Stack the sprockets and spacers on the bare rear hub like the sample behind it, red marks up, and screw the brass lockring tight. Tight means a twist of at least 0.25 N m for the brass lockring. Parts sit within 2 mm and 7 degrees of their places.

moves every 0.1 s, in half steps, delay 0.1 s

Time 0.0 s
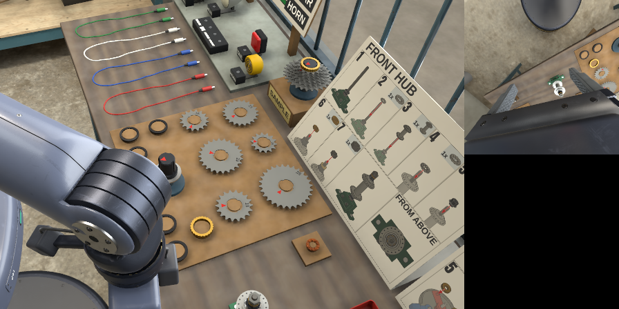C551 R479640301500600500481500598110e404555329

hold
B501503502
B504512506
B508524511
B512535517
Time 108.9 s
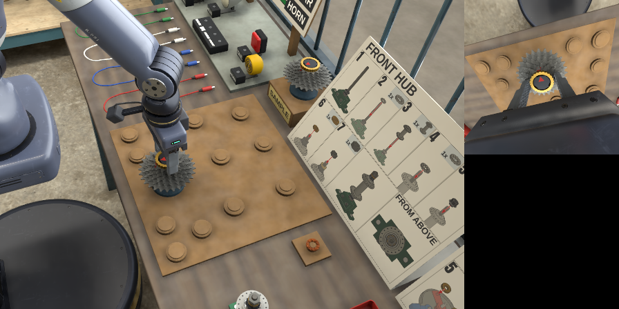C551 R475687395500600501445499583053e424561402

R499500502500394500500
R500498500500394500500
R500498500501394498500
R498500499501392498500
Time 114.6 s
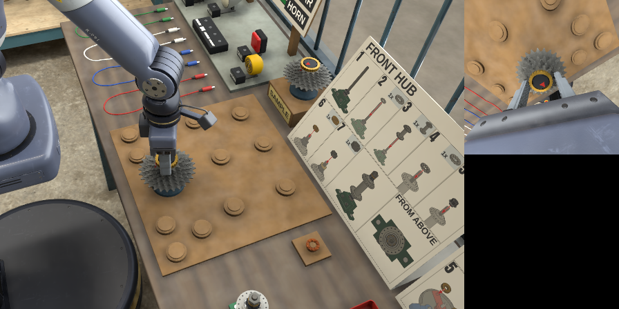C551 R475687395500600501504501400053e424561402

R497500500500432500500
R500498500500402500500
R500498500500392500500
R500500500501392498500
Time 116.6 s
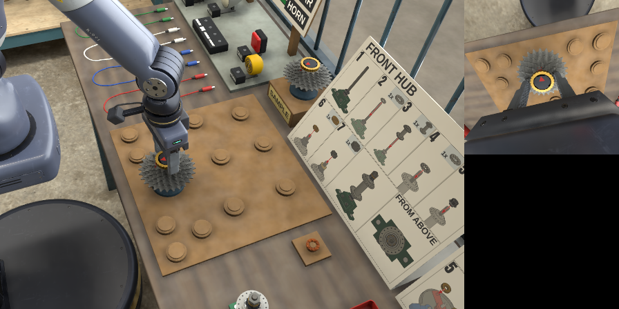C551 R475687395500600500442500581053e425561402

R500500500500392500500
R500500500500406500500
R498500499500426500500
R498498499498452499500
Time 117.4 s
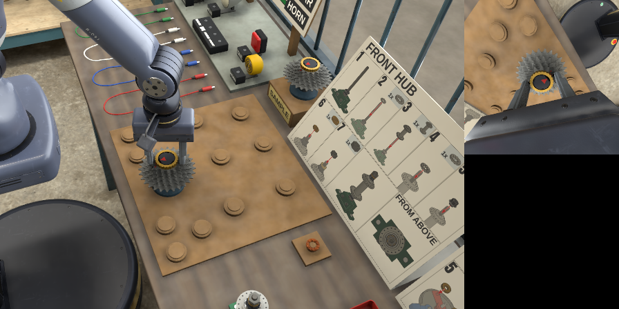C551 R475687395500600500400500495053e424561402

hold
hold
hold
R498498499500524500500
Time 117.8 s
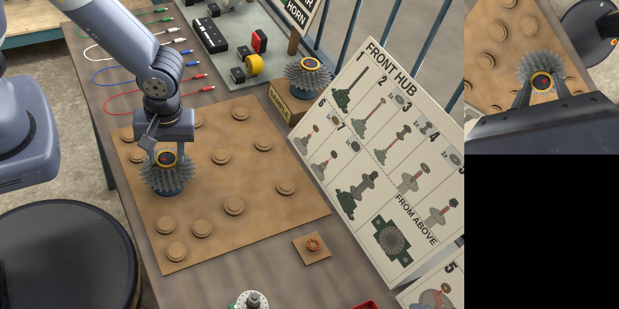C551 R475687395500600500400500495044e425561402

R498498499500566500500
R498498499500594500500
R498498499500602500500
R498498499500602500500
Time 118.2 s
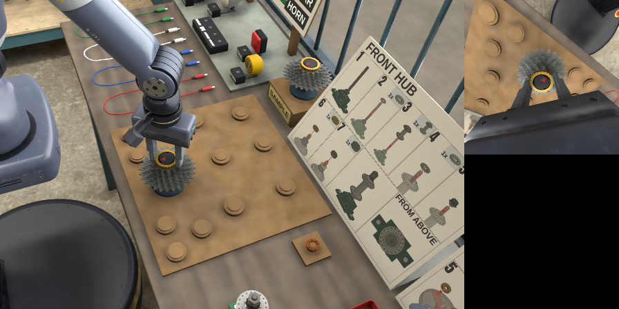C551 R475687395500600500407500536044e424561402

R498498499500602500500
R498498499500602500500
R498498499500602500500
R498498499500602500500
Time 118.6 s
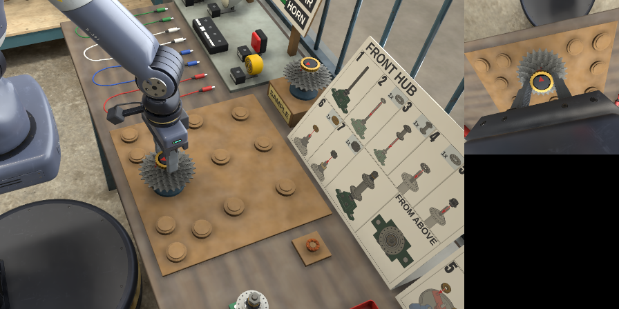C551 R475687395500600500459500591044e424561402

R500498497502602501500
R500498497502602501500
R500498497500602500500
R500498497500602500500
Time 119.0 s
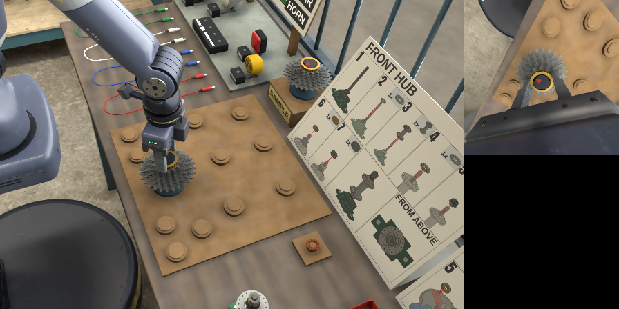C551 R475687395500600500534500594044e424561402

R500498497500604500500
R500498497500604500500
R500498497500602500500
R500498497500602500500
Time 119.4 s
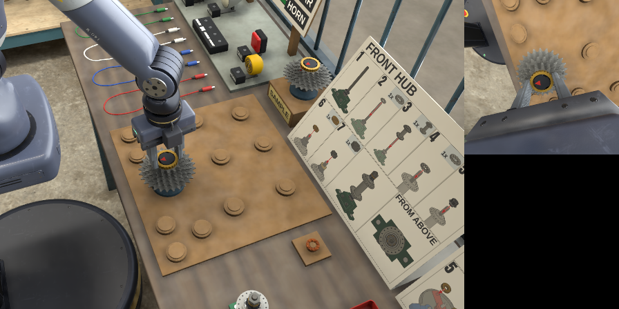C551 R475687396501600500590499543044e424561402

R498498496500602500500
R498498496500602500500
R498498496502602501500
R498498496500590503500
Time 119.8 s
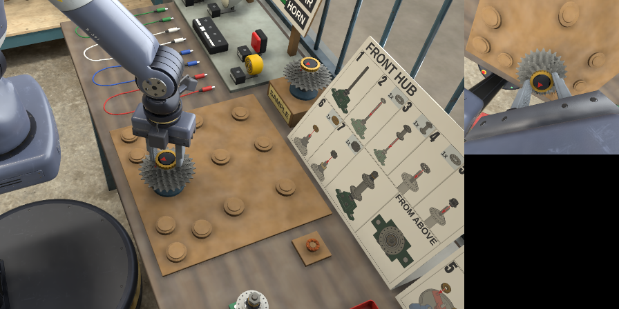C551 R475687396501600501595499468044e424561402

R498498496499572502500
R498498496499546502500
R497498498500520500500
R498498499500508500500
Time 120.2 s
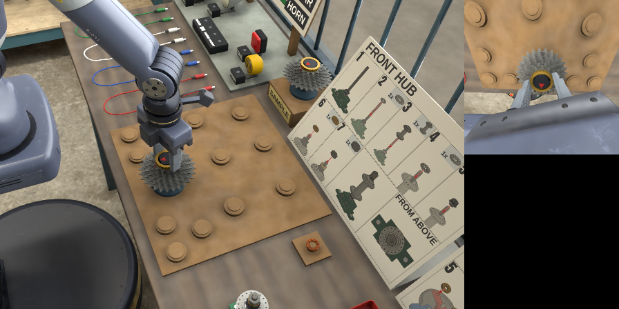C551 R475687395501600501566500425045e425561402

hold
hold
R498498499500504500514
R498498499500504500510
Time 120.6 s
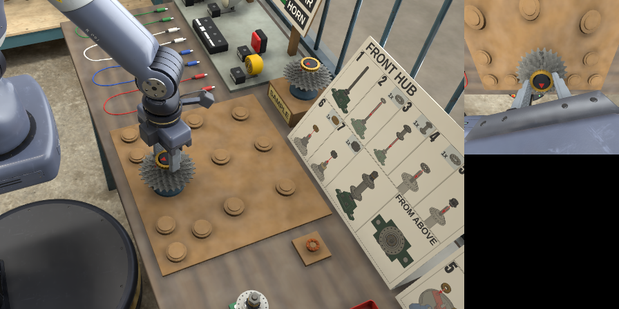C551 R475687395501600501565500424044e424561402

hold
hold
R500490500
R500474500
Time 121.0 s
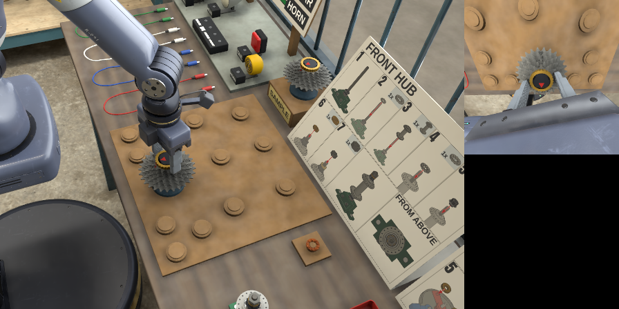C551 R475687395501600501563500423054e424561402

R498454499
R498436499
R498428499
R500430500
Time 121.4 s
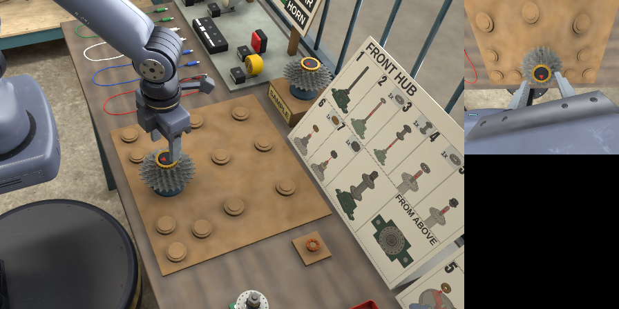C551 R475675395501600501563500423054e417558403

R500442500
R498462499
R498480499
R500492500
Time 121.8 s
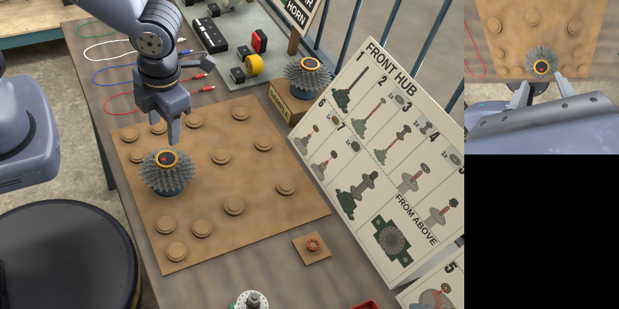C551 R475665395501600501563500423054e408555404

hold
hold
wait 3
R501500498
hold
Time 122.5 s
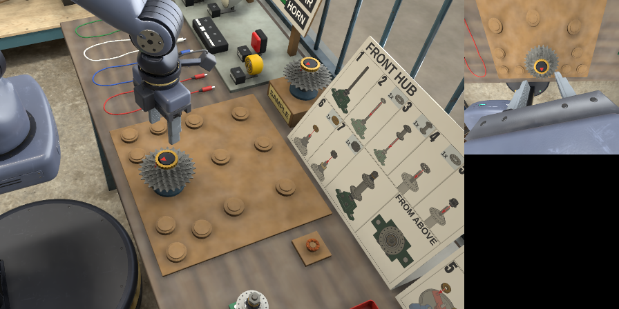C551 R475664395501600501563500423054e408555404

hold
R500500500
hold
hold
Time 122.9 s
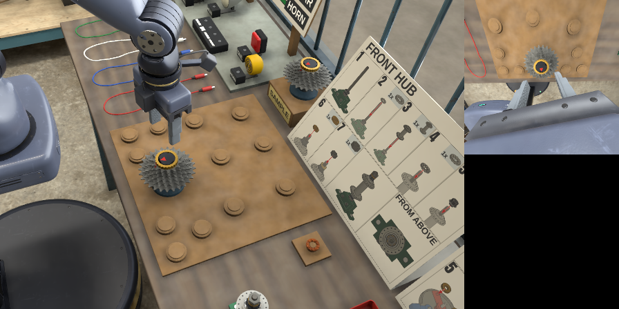C551 R475664395501600501563500423054e408555404

hold
hold
hold
hold
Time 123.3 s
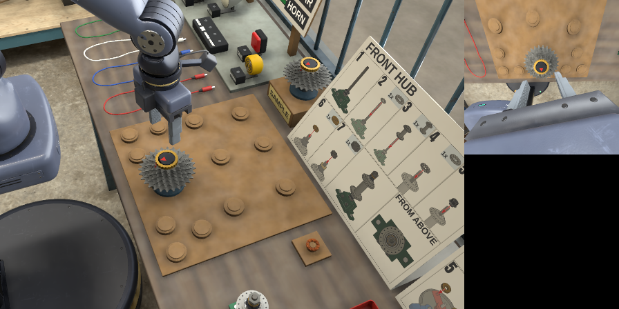C551 R475664395501600501563500423054e408555404

done
